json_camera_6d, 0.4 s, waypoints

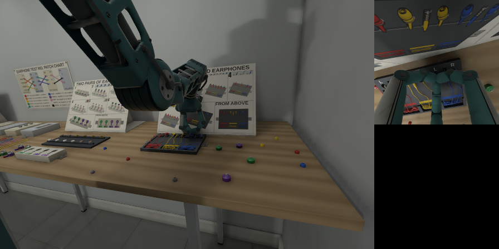R 15 35 666, 10 95 30, 45 23 -87, 0, tips 0 -8 136, 6 4 136, -7 4 136. Base. Camera 255, -10 -95 -30
{"arm": {"position": [0.015, 0.035, 0.666], "rotation": [0.889, -0.217, 0.402, 0.447, 0.227, -0.865], "gripper": 0.000, "thumb": [0.000, -0.008, 0.136], "index": [0.006, 0.004, 0.136], "middle": [-0.007, 0.004, 0.136]}, "base": [0.000, 0.000, 0.000]}

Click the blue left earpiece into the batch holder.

{"arm": {"position": [0.016, 0.043, 0.666], "rotation": [0.889, -0.216, 0.403, 0.447, 0.226, -0.866], "gripper": 0.000, "thumb": [0.000, -0.006, 0.135], "index": [0.004, 0.003, 0.134], "middle": [-0.006, 0.003, 0.134]}, "base": [0.000, 0.000, 0.000]}
